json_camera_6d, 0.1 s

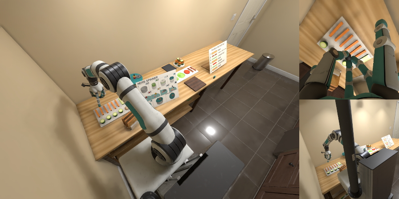R -425 -27 910, -6 64 77, 85 -37 37, 11, tips 0 -15 146, 96 -32 142, 7 10 146, -8 11 146, -100 -32 140. Base. Camera 1739, 0 -62 -79
{"arm": {"position": [-0.425, -0.027, 0.910], "rotation": [-0.519, -0.676, 0.523, 0.853, -0.370, 0.368], "gripper": 0.011, "thumb": [0.000, -0.015, 0.146], "index": [0.096, -0.032, 0.142], "middle": [0.007, 0.010, 0.146], "ring": [-0.008, 0.011, 0.146], "little": [-0.100, -0.032, 0.140]}, "base": [0.000, 0.000, 0.000]}

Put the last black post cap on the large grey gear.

{"arm": {"position": [-0.425, -0.027, 0.911], "rotation": [-0.519, -0.676, 0.523, 0.853, -0.370, 0.368], "gripper": 0.000, "thumb": [0.000, -0.002, 0.139], "index": [0.096, -0.031, 0.142], "middle": [0.001, 0.002, 0.141], "ring": [-0.002, 0.001, 0.139], "little": [-0.100, -0.032, 0.140]}, "base": [0.006, -0.041, 0.000]}
